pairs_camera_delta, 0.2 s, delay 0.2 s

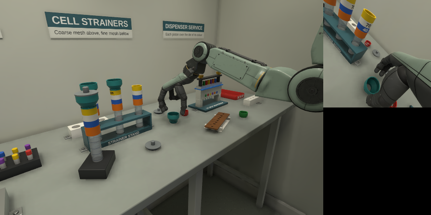R 49 8 763, 3 94 33, -82 -17 55, 69, tips 19 12 149, 31 100 150, 8 100 150, -13 48 79. Base. Camera 320, -3 -94 -33

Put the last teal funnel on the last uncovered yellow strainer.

position x=+1 y=+20 z=+6 grip=-28 thumb thumb_x=+0 thumb_y=+16 thumb_z=+0 index index_x=+0 index_y=-15 index_z=+0 middle middle_x=+0 middle_y=-15 middle_z=+0 ring ring_x=+0 ring_y=+0 ring_z=+0 | base forward=+0 left=+0 turn_left=+0.0
